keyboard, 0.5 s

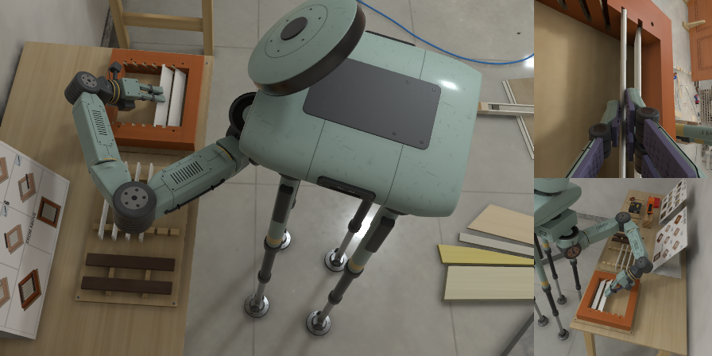R -215 1402 950, 66 64 40, 71 -71 -3, 5. Base. Camera 1451, 6 89 45, 100 -7 0

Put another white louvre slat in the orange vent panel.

> d8 f7 s1 x5
